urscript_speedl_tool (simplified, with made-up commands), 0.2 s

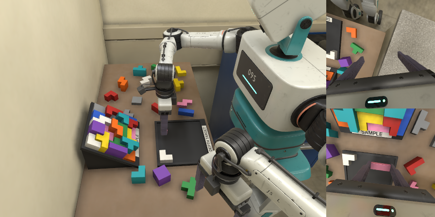R 7 719 693, -1 100 0, -5 0 100, 70. L 146 640 309, 0 100 0, 50 0 -87, 128. Base. Camera 778, 1 67 74, 100 -1 0

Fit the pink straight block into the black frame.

right: speedl(in_tool([-0.241, -0.029, 0.001, 0.02, 0.02, -0.03]), a=5)
right: rq_move(131)
left: speedl(in_tool([0.000, 0.000, 0.000, 0.00, 0.00, 0.00]), a=5)
left: rq_move(0)
set_base([0.000, 0.000, 0.00])
